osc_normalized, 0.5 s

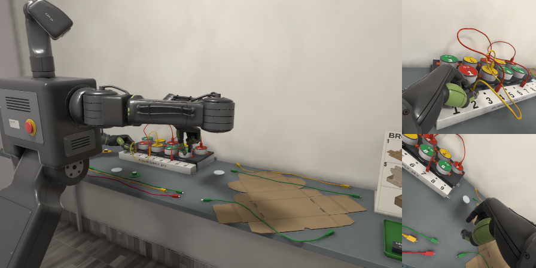R 408 -257 973, 0 -8 -100, 100 0 0, 9, tips 15 30 124, 15 64 125, 7 43 74, -10 40 66, -21 39 60. L 581 195 857, 11 -82 -56, -98 2 -22, 0, tips 26 -39 123, 16 -59 127, 6 -44 69, -10 -41 61, -21 -40 55. Base. Camera -524 -866 1339, 83 49 -26, 51 -86 0

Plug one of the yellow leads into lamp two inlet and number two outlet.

[0.010, 0.004, -0.004, 0.000, 0.000, 0.000, 0.82, 0.000, 0.000, 0.000, 0.000, 0.000, 0.000, 0.000, 0.000, 0.000, 0.000, 0.000, 0.000, 0.000, 0.000, 0.000, 0.027, 0.005, 0.138, -0.031, 0.247, 0.167, 0.99, 0.012, -0.037, -0.017, 0.009, 0.029, -0.018, 0.000, 0.000, -0.019, 0.000, -0.002, -0.008, 0.002, -0.005, -0.013, 0.000, 0.000, 0.000]
